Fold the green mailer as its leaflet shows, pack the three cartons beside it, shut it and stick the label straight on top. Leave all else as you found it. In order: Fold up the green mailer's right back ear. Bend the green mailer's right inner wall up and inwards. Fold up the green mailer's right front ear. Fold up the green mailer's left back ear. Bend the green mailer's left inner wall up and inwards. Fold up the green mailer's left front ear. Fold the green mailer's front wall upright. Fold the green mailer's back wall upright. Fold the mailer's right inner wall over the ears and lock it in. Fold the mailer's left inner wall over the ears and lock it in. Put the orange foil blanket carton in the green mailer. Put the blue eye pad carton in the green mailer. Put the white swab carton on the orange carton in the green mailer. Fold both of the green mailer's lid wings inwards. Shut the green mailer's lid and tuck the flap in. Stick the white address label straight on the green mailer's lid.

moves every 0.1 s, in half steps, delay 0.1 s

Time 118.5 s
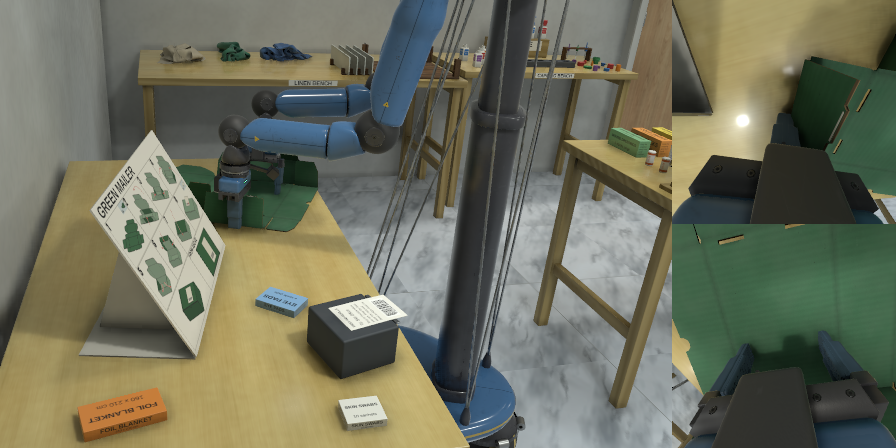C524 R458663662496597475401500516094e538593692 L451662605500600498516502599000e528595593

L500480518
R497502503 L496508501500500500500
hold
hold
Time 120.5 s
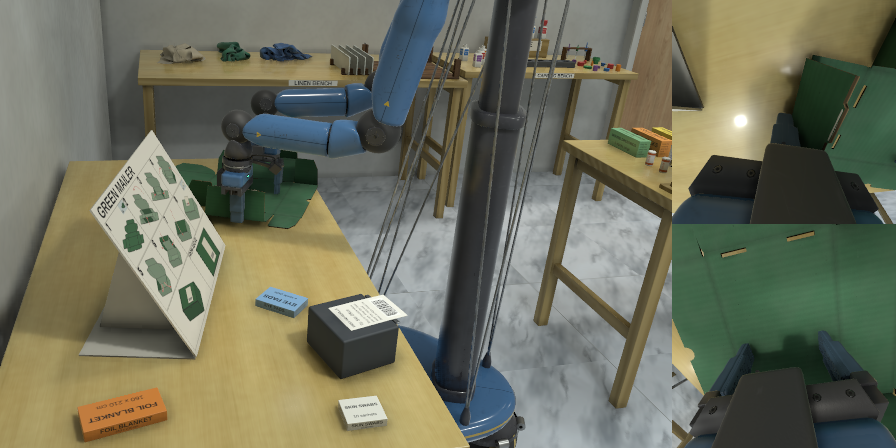C524 R458663663496597476401500516094e537593692 L451660609499600500516500599000e529595593

L496484508
L497494505
hold
hold
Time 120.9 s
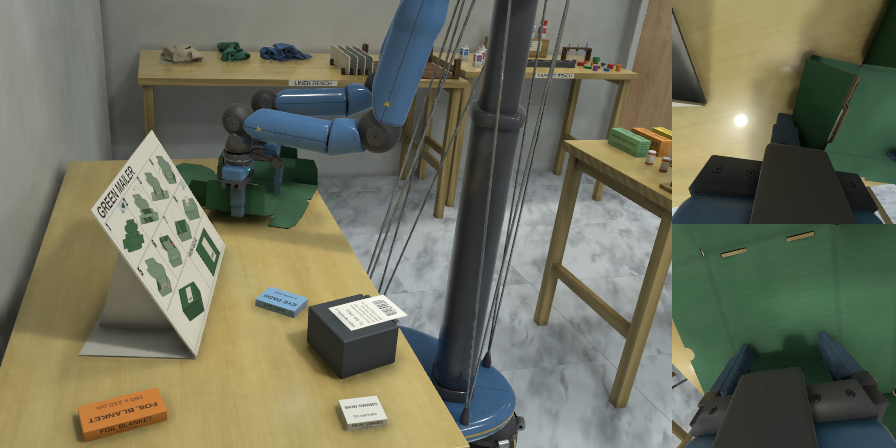C524 R458663663496597476401500516094e537593692 L452657609499600500516500599000e529595593

L495492512501500502500
L493482524
L494476531503500503500
L495472538504502505500
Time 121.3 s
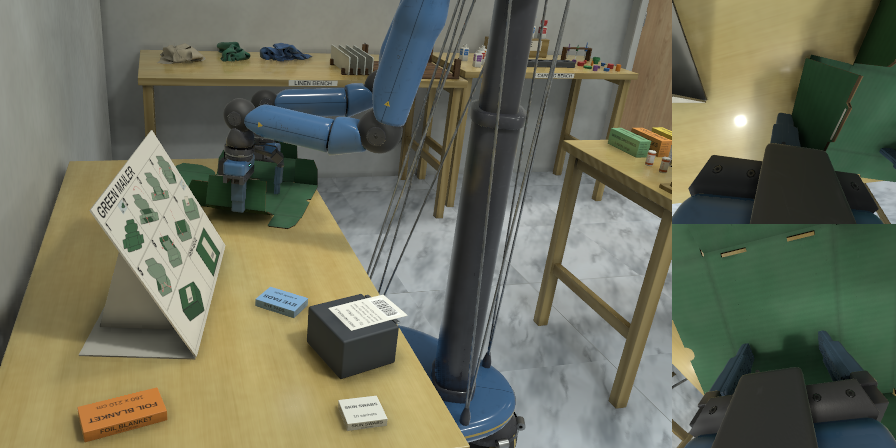C524 R458663663496597476401500516094e537593692 L452654611498600499515501599000e529595593

L498474551504502505500
L500484562503500503500
L502500571
L501508561
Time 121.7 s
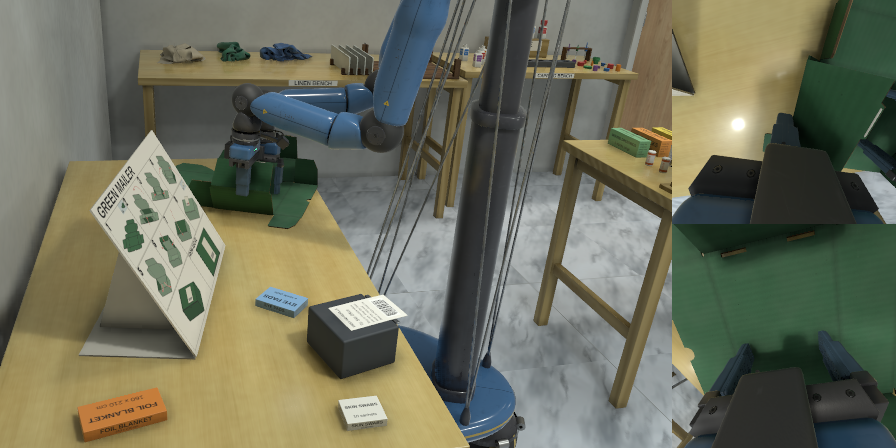C524 R458663663496597476401500516094e537593692 L453648622495600500516501599000e530595595

L493506488
L485500409
L495498377503500503500
L516498381502500509500
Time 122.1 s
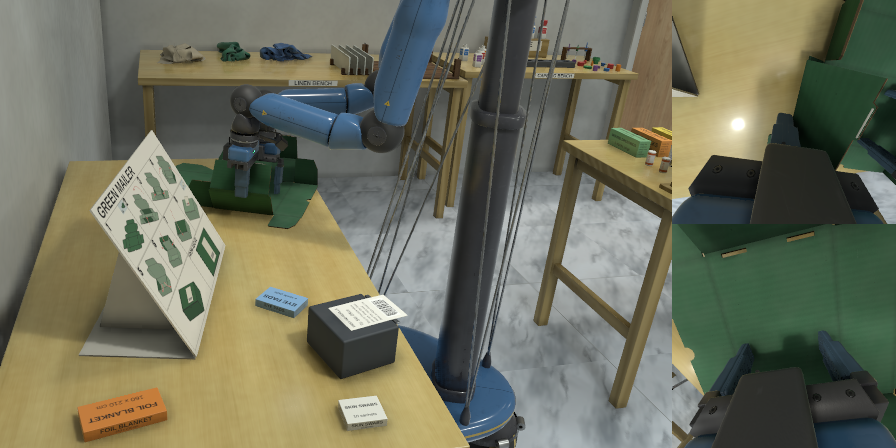C524 R458663663496597475401500516094e537593692 L452648615495600501516500599000e531595594

L559504418500500513500
L595512458500500516500
L599534491501500517500
L578556516501500514500
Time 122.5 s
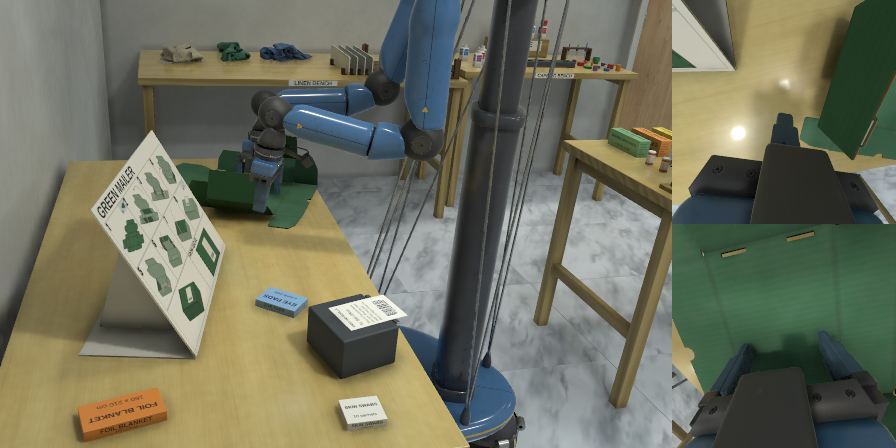C524 R458663663496597476401500516094e537593692 L468650599484599503516500599000e552597589

L537564526502500509500
L500558528
L490536519500500500500
hold
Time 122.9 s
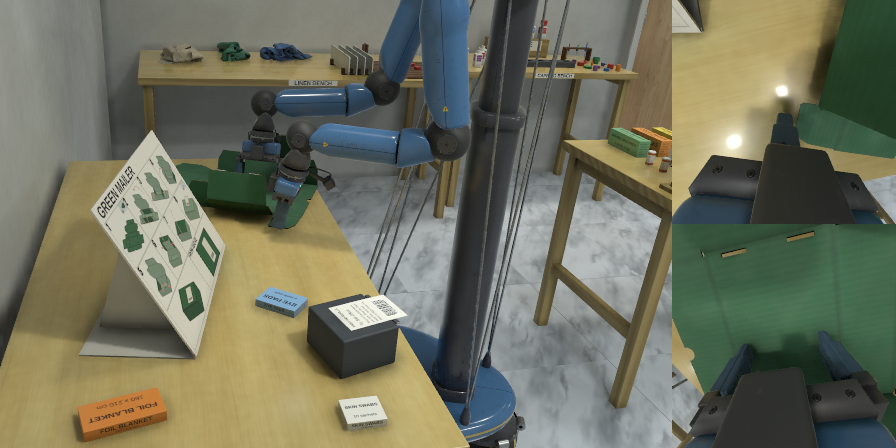C524 R458663663496597476401500516094e537593692 L476662605478597504516500599000e565595586

hold
hold
hold
hold
L493504498
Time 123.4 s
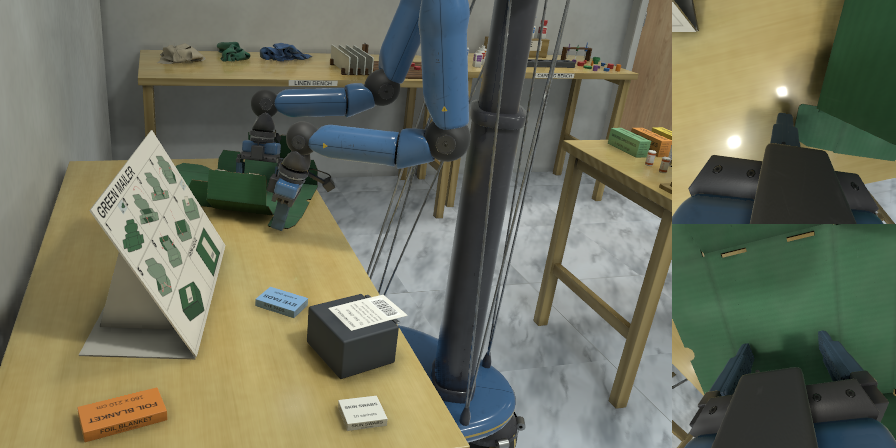C524 R458663663496597476401500516094e537593692 L476662605478597504516500599000e565595585

L493504495
hold
hold
hold
L494508502
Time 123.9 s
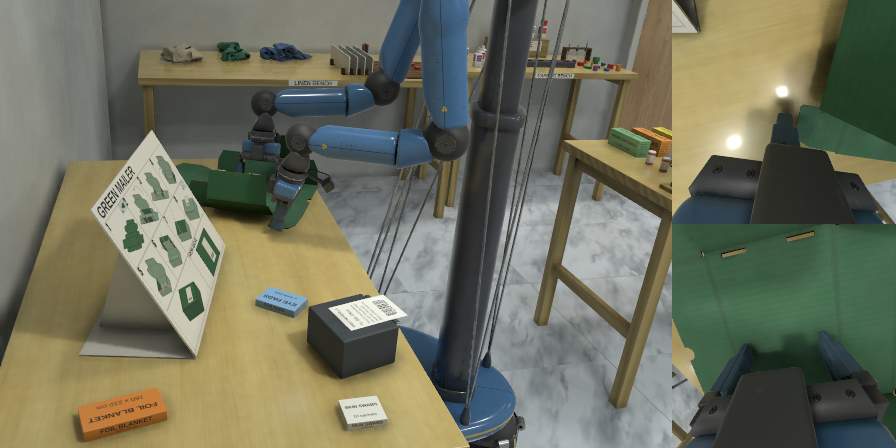C524 R458663663496597476401500516094e537593692 L475662604478597504516500599000e565595586

L495512504
L496510511
L497506515
L497506513
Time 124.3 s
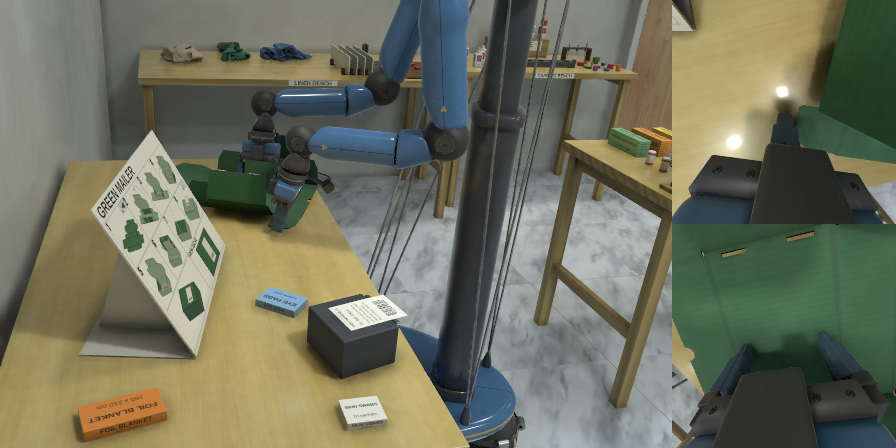C524 R458663663496597476401500516094e537593692 L475663605478597503516500599000e565595585

L496500508
L496482508
L495460509
L497452518
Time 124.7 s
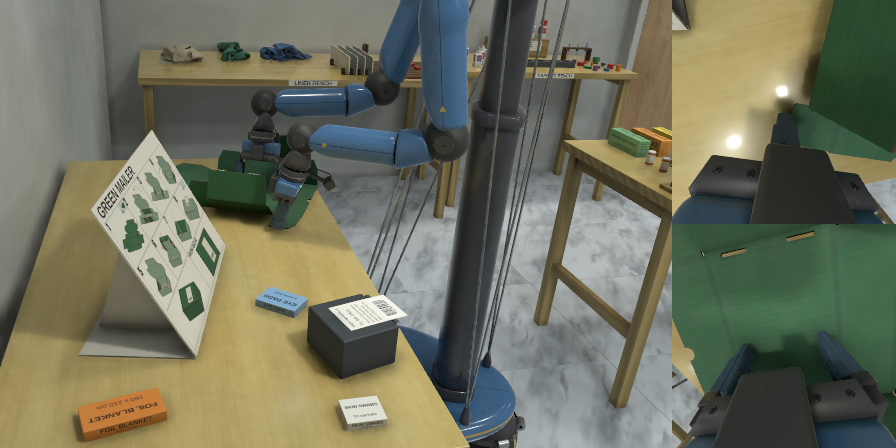C524 R458663663496597476401500516094e537593692 L476661607478597503516500599000e565595585

L500452531
L500462541
L502476550
L504488559
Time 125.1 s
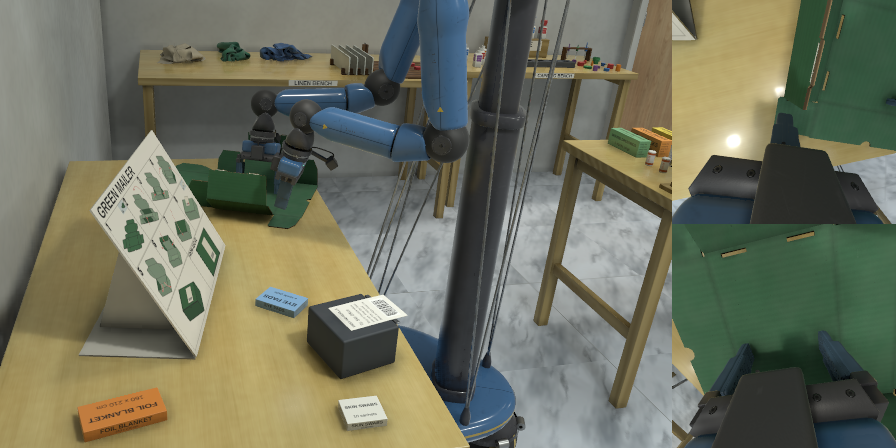C524 R458663663496597476401500516094e537593692 L477651614478597503516500599000e564595583

L505498566
L504510564
L504522559
L501534551
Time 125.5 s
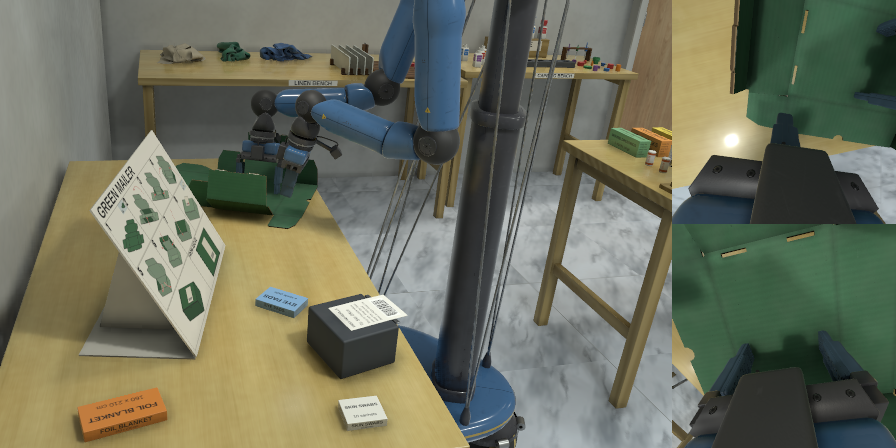C524 R458663663496597476401500516094e537593692 L479650627478597503516501599000e558596582

L500544541
L500548528
R500528497 L498540517
R502510496 L497498503
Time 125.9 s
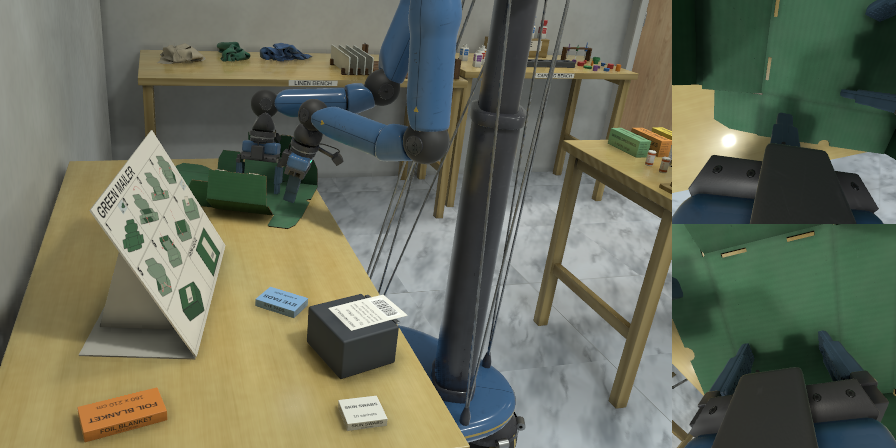C524 R458663663496597476401500516094e537593692 L481658637478597503516501599000e553596583

R505492496499500498496 L494452489
R524484491500500500500 L494424477
R547484485 L499420470500506500500
R570486481503500500500 L514448476496528498500
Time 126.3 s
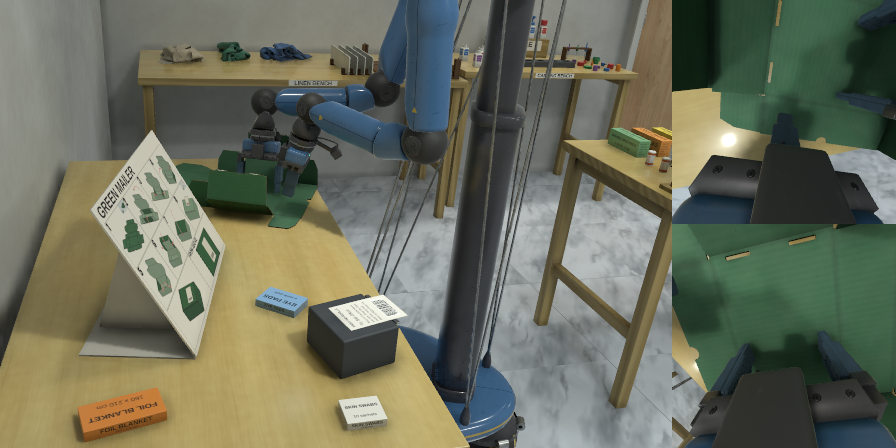C524 R459661662497597476401501516090e540594692 L479650635478598504516500599000e555596583

R577486481 L529482484492554496500
R579490479502500499500 L538498487488574495500
R573496479503500497500 L543500483486584493500
R554506484503500497500 L543502483486590493500
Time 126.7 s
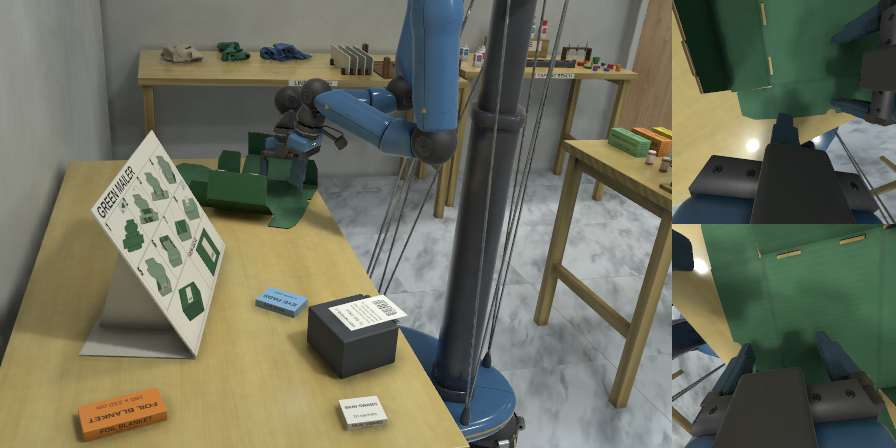C524 R478658657497598478401500516090e557597695 L486643630484598506558505581000e560595579

R535514489502500499500 L540508480486590493500
R519510495 L530520480486592493500
L518534478486590493500
L503540479489580493500
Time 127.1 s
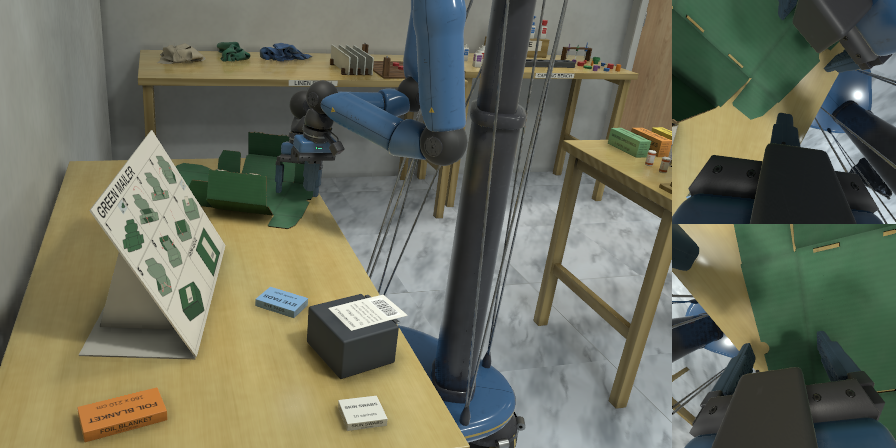C524 R485660655497598480401500516090e561597696 L493645626492600505595506532000e563594578

L494540484491564495500
L491534489495538497500
L494524492
L496512495
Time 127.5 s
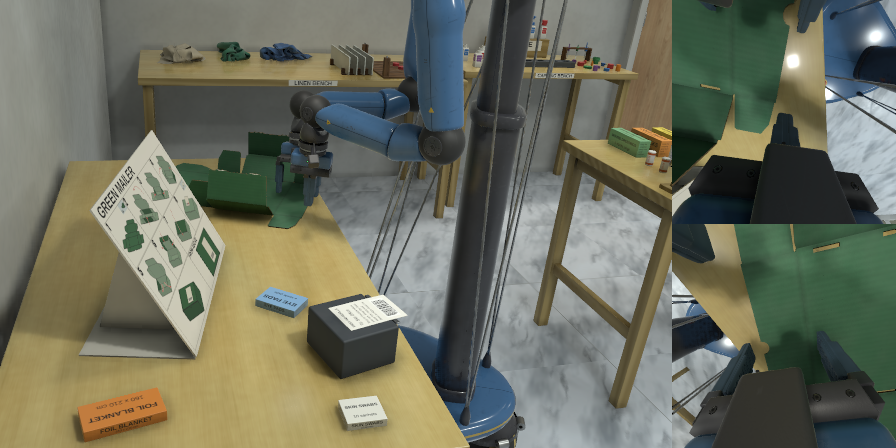C524 R485660655497598479401501516090e561597696 L493654623497600501599503485000e562595579

hold
hold
hold
hold
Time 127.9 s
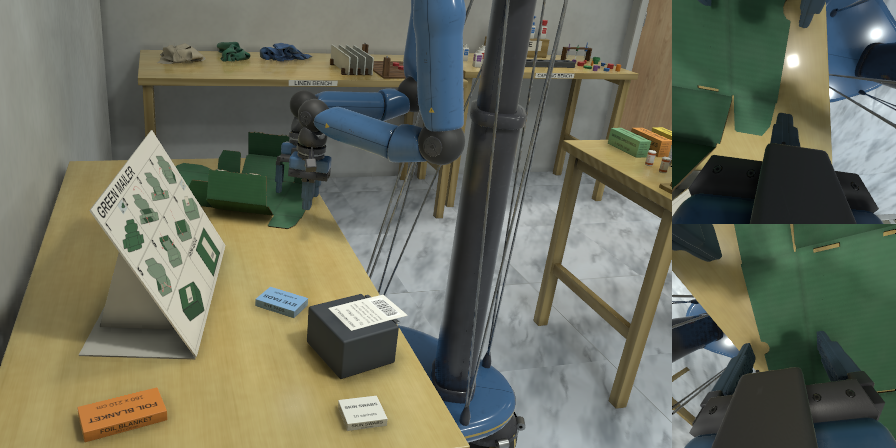C524 R485660655497598479401501516090e561597696 L492655622497600501599503484000e562595580

R502500499 L503500500
R503498497 L506498501
R503498497
hold
hold
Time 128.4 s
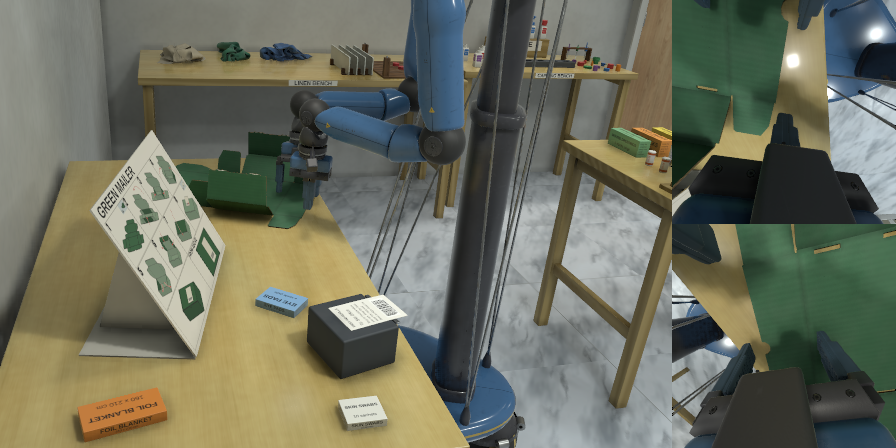C524 R485659655497598479401501516090e561597696 L493655622497600501599503484000e562595579

R458492519498500501504 L491500492503478503500
R417484534 L483500483507454505500
R400492536496500501500 L475500476509438505500
R402508532496500501500 L470500473509428505500
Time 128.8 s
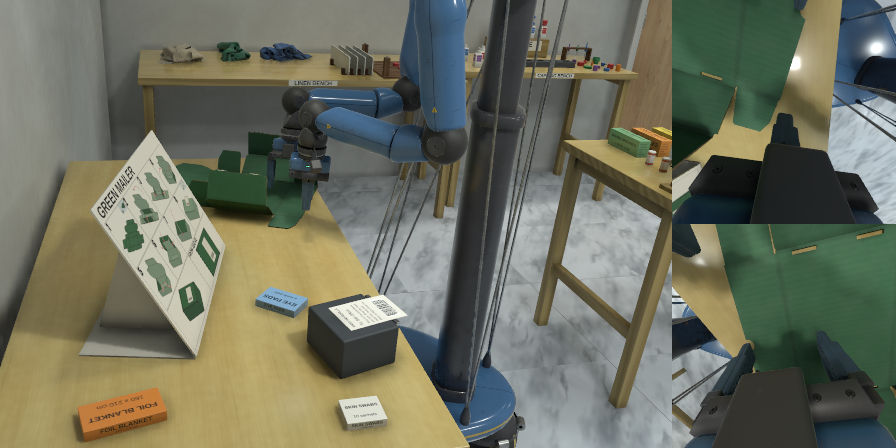C524 R473657659497597478401500516094e550596693 L491655620494600503600505508000e565594580

R420516522 L469500471509424505500
R446520510498500501500 L470498470511424507500
R475522505 L473498470511424507500
R494522502 L473500470511424507500
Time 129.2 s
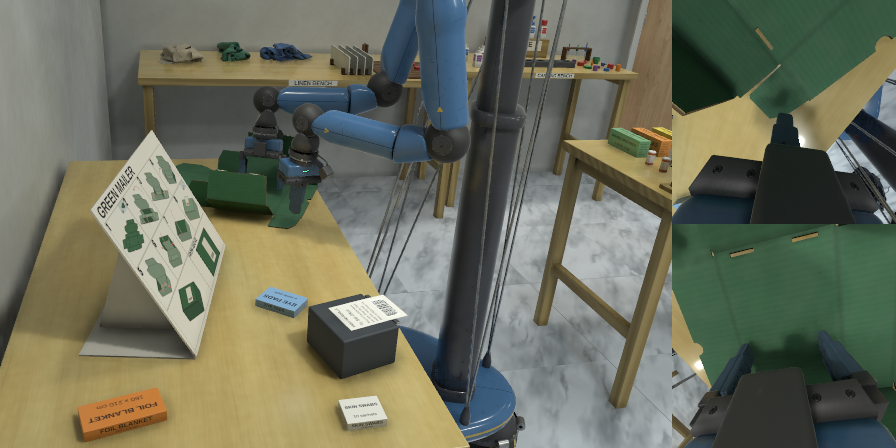C524 R458662664497597475401501516094e538593692 L483655613487599506578506562000e566594583

R500520500 L472504469511424507500
R503524500 L473512470509426505500
R503524500 L475522476507440505500
L479530484507454505500
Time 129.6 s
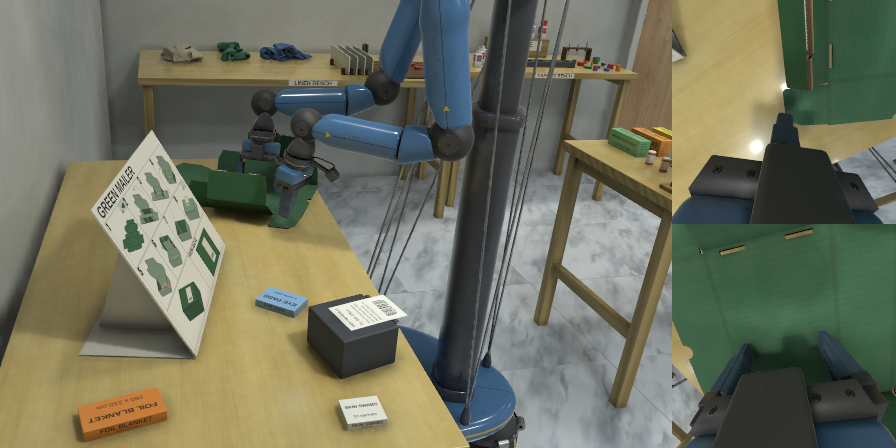C524 R457663664496597476401500516093e537593692 L479656607480598505537503593000e567594584

R503524500 L485528491504474502500
L495522497
L497512500
hold
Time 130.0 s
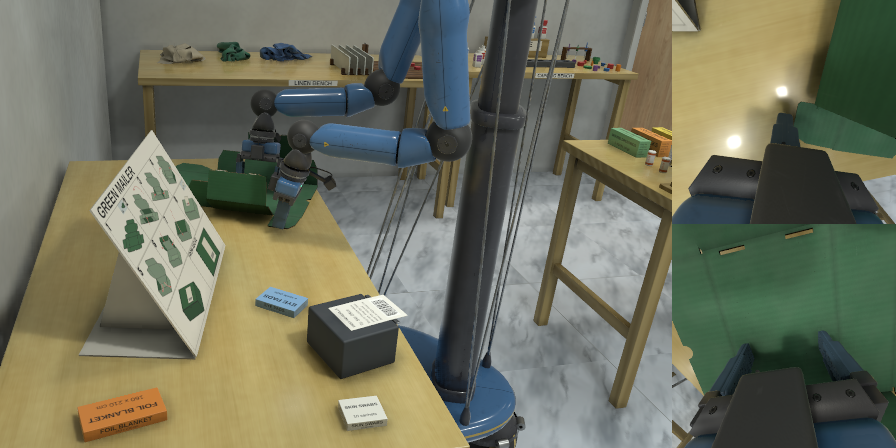C524 R457663664496597476401500516093e537593692 L476662605478597504516500599000e566594585

hold
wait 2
L493502501
hold
hold
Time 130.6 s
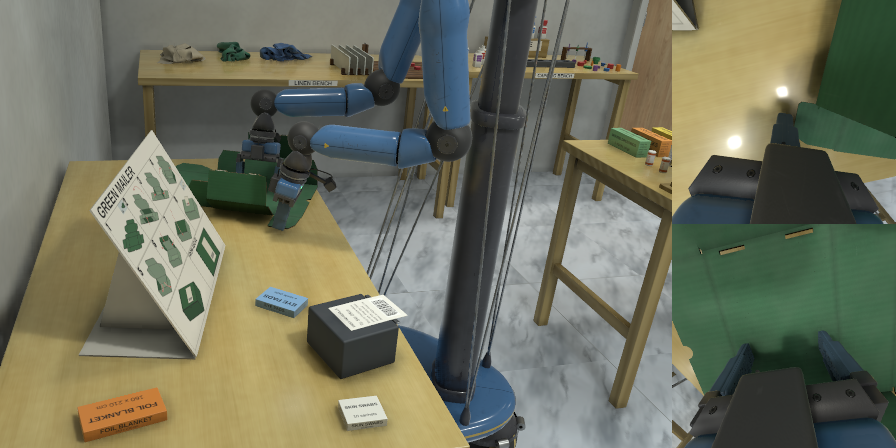C524 R457663664496597476401500516093e537593692 L476662605478597504516500599000e566595585

hold
R503526500 L494506505
L495512509500498500500
L496508514
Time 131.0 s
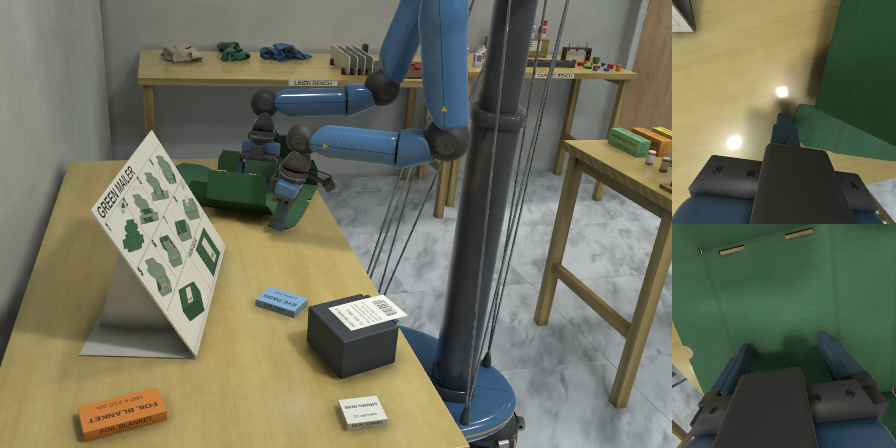C524 R457663664496597476401500516093e537593692 L476663606477597503516500599000e565595585

L497504515
L496502511
L496498508
L499480511
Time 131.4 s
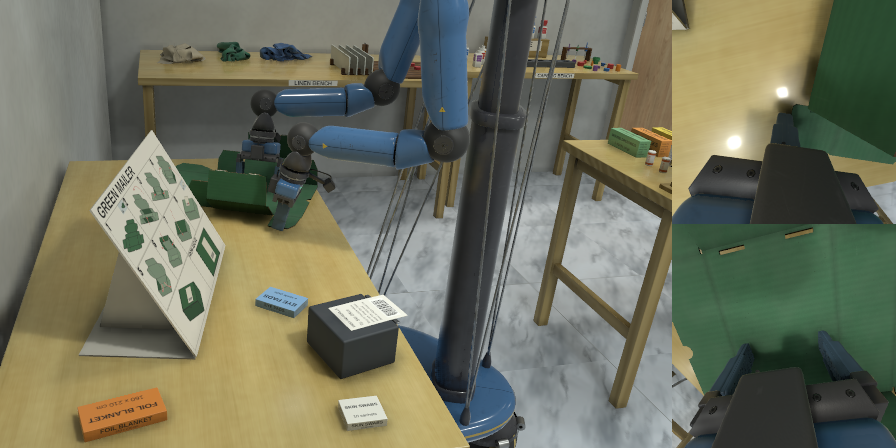C524 R457663664496597476401500516093e537593692 L476663607477597503515501599000e565595584

L498458517
L500448528
L500450538
L504462549
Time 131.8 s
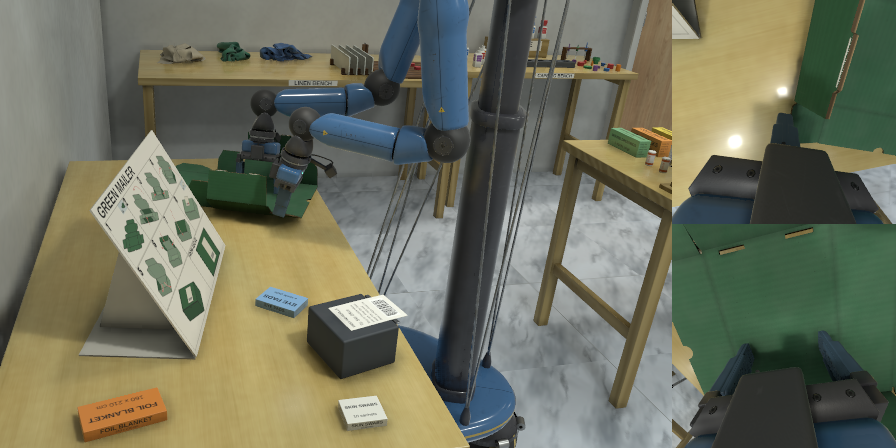C524 R457663664496597476401500516093e537593692 L476652611477597502515502599000e564595583

L504476559
L505492569
L504500571
R503528500 L506510567
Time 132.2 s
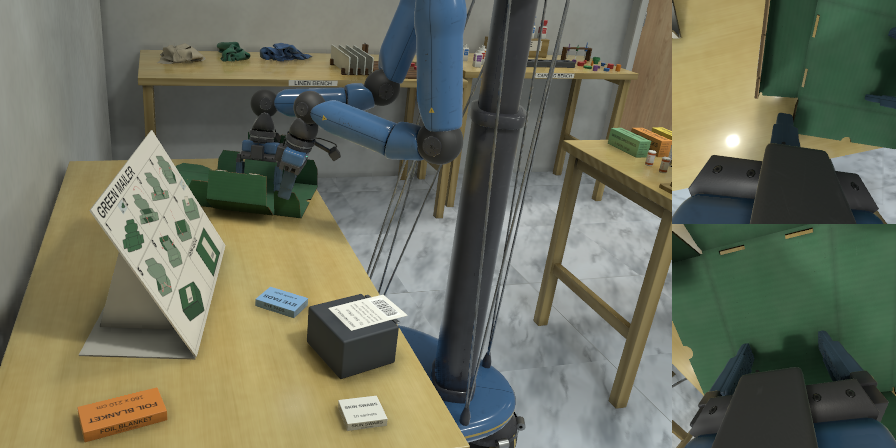C524 R457663664496597476401500516093e537593692 L478649623477597503515501599000e561595582

L505522560
L503534551
L503542542
L501546530
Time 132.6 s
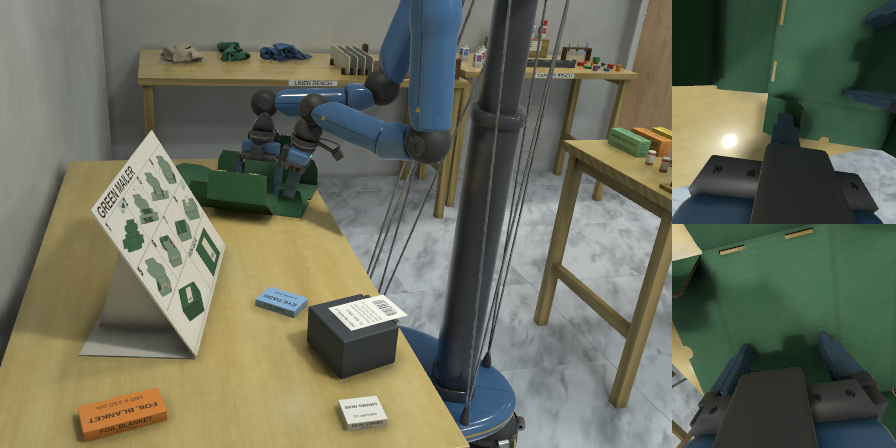C524 R457663664496597476401500516093e537593692 L480654636477597503515501599000e555596583

R503524500 L500540518
R503506500 L495498504
R506488498500500500497 L494450492
R525480492 L495422478
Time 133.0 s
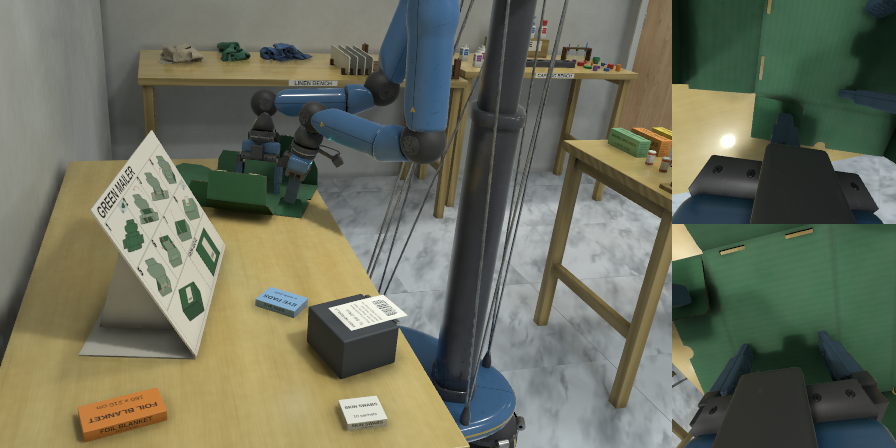C524 R458662664496597476401500516094e537593692 L480657638477597503515500599000e553596584

R548482486 L500420469499504498500
R570488481503500500500 L515448474495528497500
R577488478 L529482484492554496500
R579490476504500499500 L537496485489574493500
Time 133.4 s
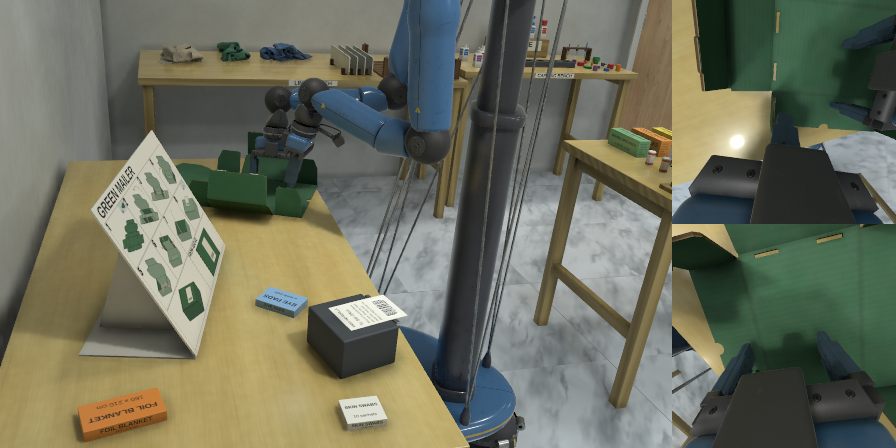C524 R469659660496597477401500516090e547596693 L482643633479598504530502595000e555596582

R575496477 L543498483486586493500
R557506481 L543502483486590493500
R535514489502500499500 L542508481486590493500
R517510496 L530520480486592493500
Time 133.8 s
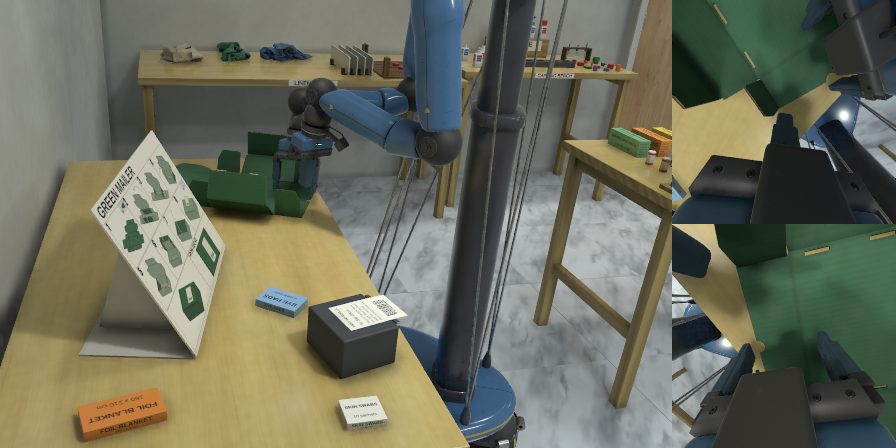C524 R484658656496598479401500516090e560597695 L491643629488599506582507556000e561595579

L518534478486590493500
R500502500 L503540479489580493500
R500502500 L493540482491564495500
L491534489493538498500
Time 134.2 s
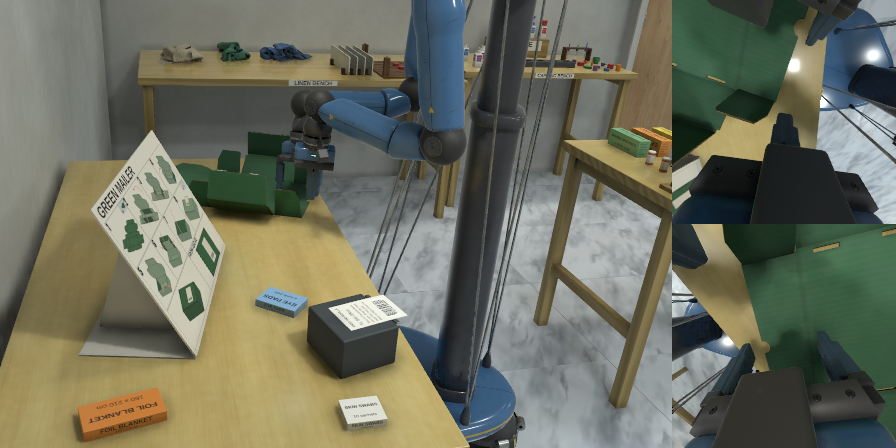C524 R485659655497598480401500516090e561597696 L494651625496600502600504495000e562595578

L494524492
hold
L499502498500500500500
hold
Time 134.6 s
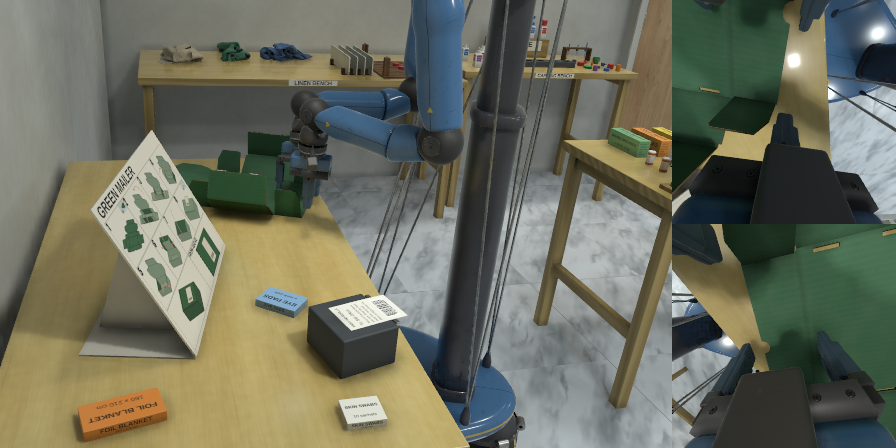C524 R485659656497598480401500516090e561597696 L493655623496600500599504484000e562595579

hold
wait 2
L503500500
L504500499
hold
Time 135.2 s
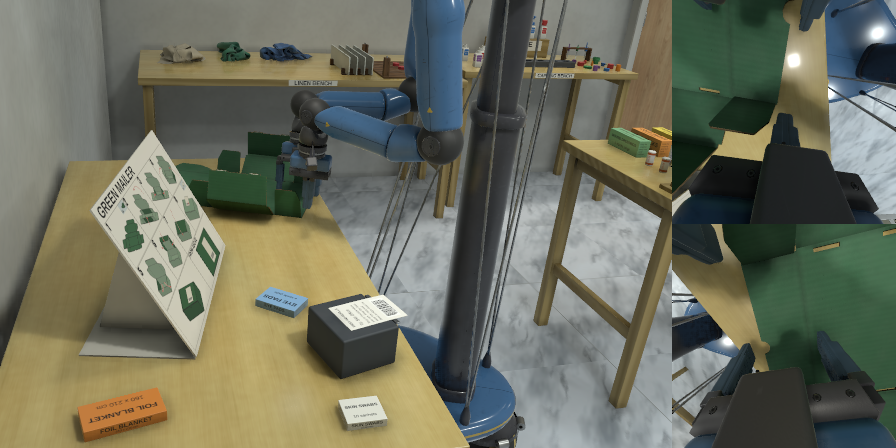C524 R485659656497598480401500516090e561597696 L493655623497600500599503484000e562595579

hold
hold
R503512503500498500500 L498498504
R505526503497496500500 L495498507502498499500
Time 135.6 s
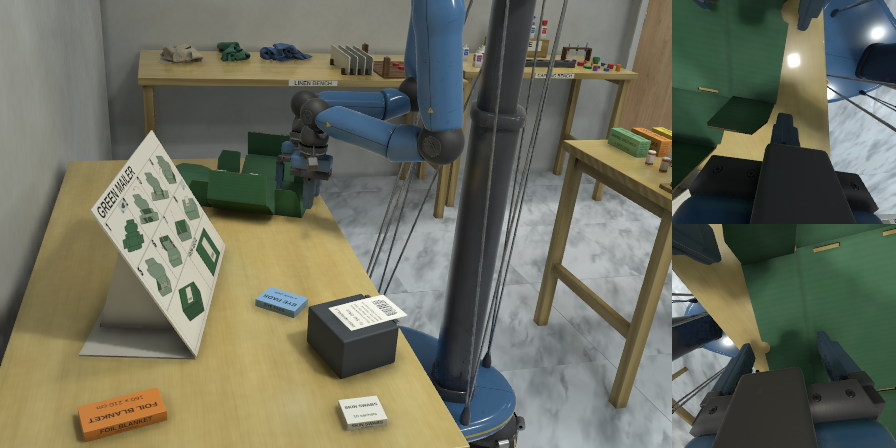C524 R485660656497598480401500516090e561597696 L493655623497600500599503484000e562595579

R504530502 L489500506
R501528502500500500500 L487500503
R503526500 L486494501
R503526500 L484488500
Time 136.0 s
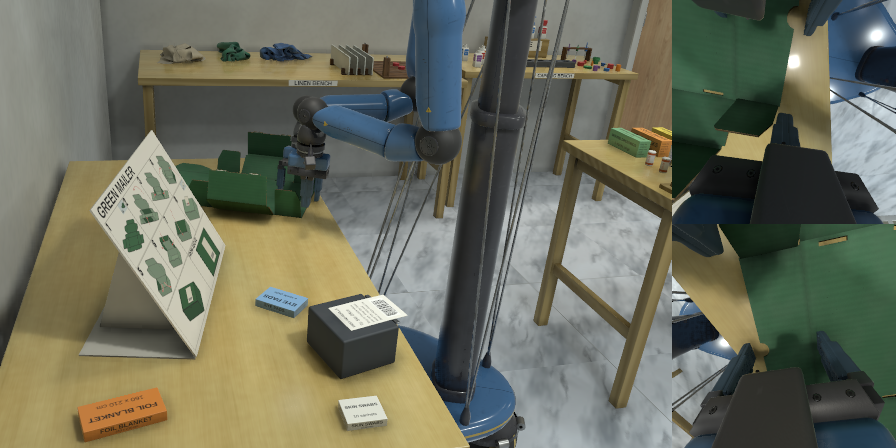C524 R485663656494598479401497515090e562597696 L491654624497600501599503485000e560595581

L480484501500500500500
L477480503
L471476506
L464474506
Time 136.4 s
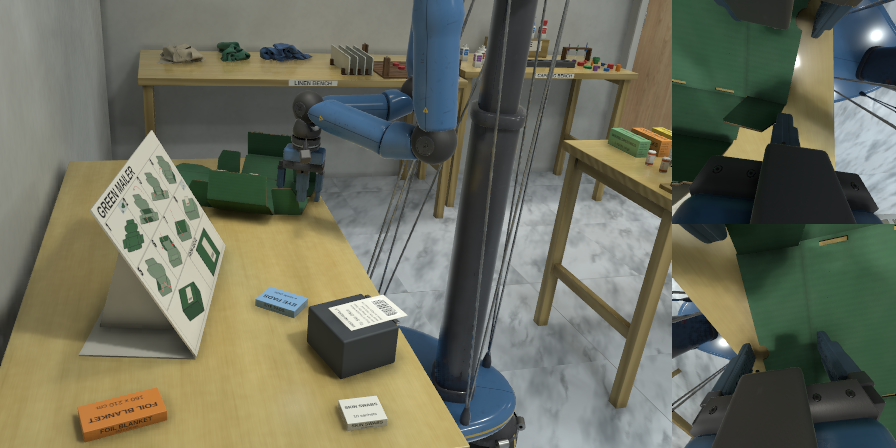C524 R485663656494598480401497515090e562597696 L487650625497600501599503485000e557596583

L455476506
L448478506
L442486509
L438494510
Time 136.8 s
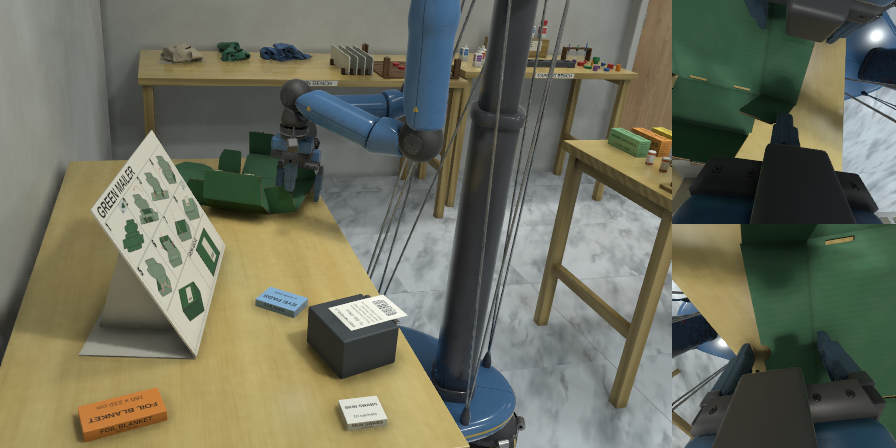C524 R485663656494598480401497515091e562597696 L480644626497600501599503485000e551597587

L437504508
L441516507
L450524505
R504522499 L461530503
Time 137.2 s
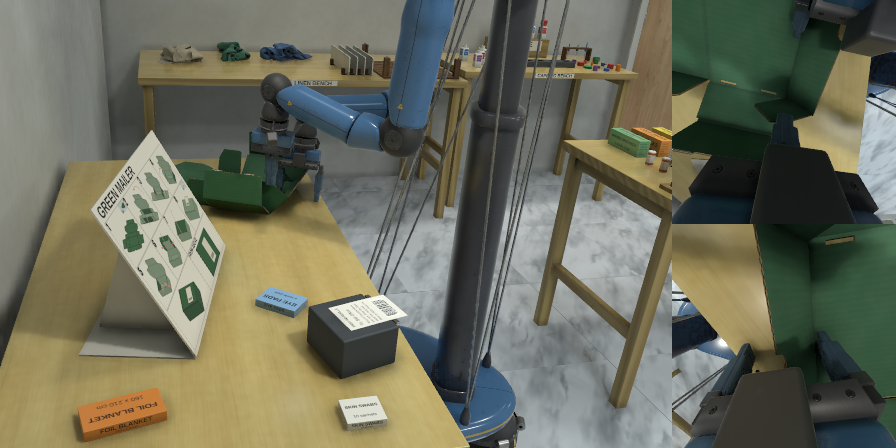C524 R485663656494598480401497515091e562597696 L468643628496600501599504485000e541597592

R498504501 L476534502
R485486504498500494460 L490534498
R461476519499500496460 L502532496
R444476530500500497460
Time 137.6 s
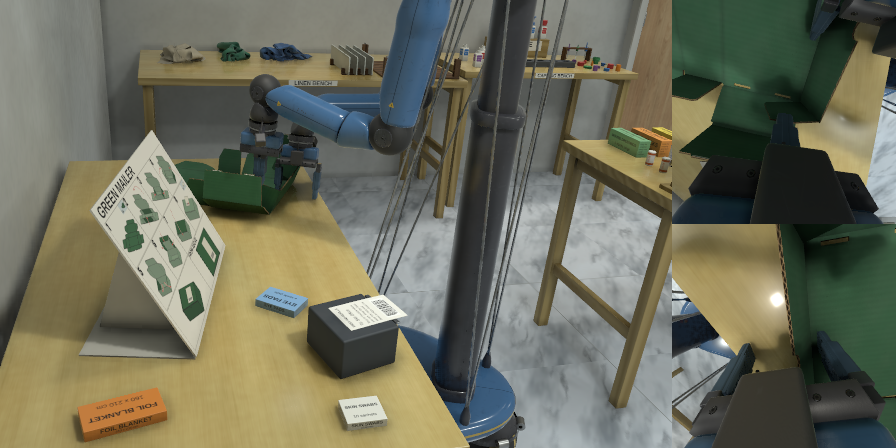C524 R483661657496598479401499515090e561597696 L462644629495600502599505485000e536596594

R461486522
R485496507500500500460
R497500500500500500460
R499500498500500500460 L512526495
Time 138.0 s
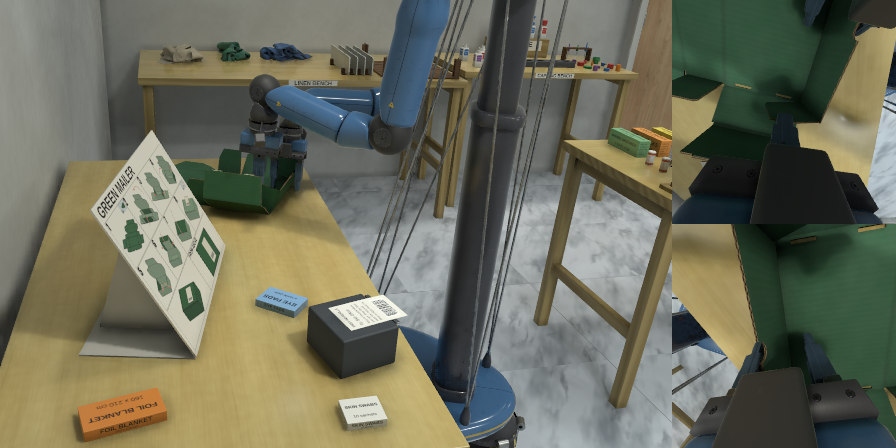C524 R476659661497598479401500515040e555597694 L462644629495600502599505485000e536596594

R496500498500500500460 L512512495
L505496496
L464482504
L429486512
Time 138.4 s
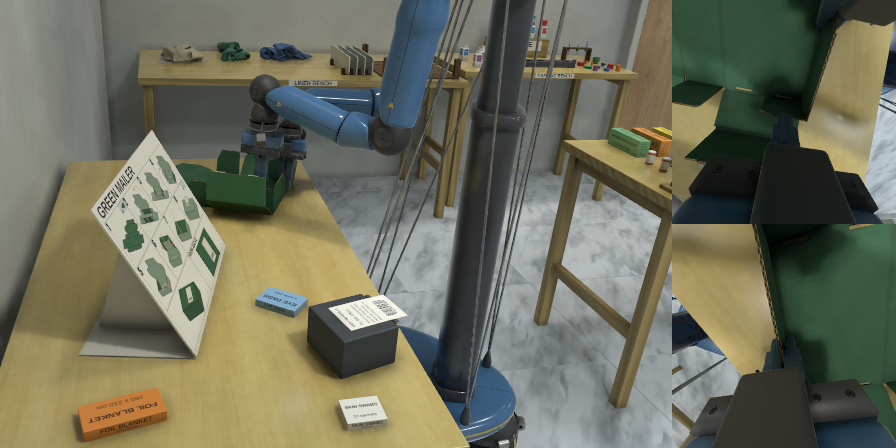C524 R476659661497598479401500514007e555597694 L462643629497600501599503485000e536596594

R503502500 L403492518
L386492519
L380492518
L382492520
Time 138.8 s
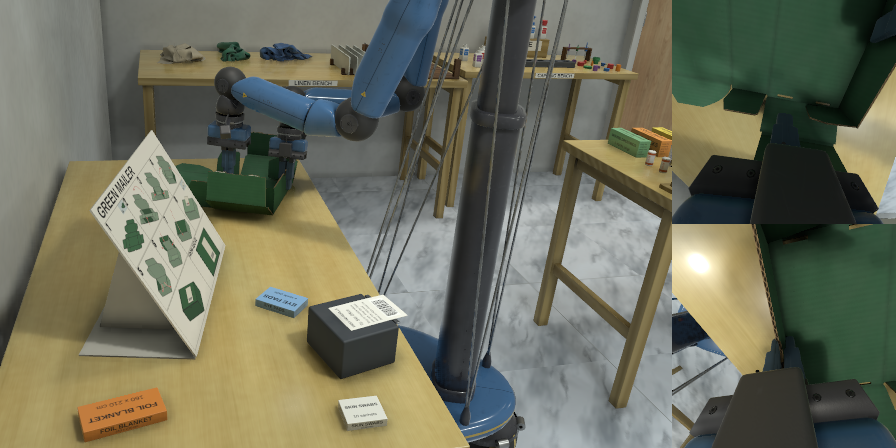C524 R476658661496598479401500515007e555597694 L439642632497600501599503485000e518591601

L386492519
L392498516
L422532512
L457568507
